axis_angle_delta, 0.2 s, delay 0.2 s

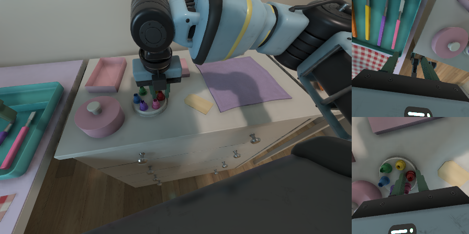R 520 -66 853, 18 -1 -98, -14 -99 -1, 29. L 453 260 957, 1 0 -100, 0 -100 0, 60. Base. Head -18 55. Camera 228 -22 1143, 55 -18 -82, -31 -95 0

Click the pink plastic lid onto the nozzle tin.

right position: 0.0 -0.1 2.1; rotation: -0.43 0.86 0.28 0.1
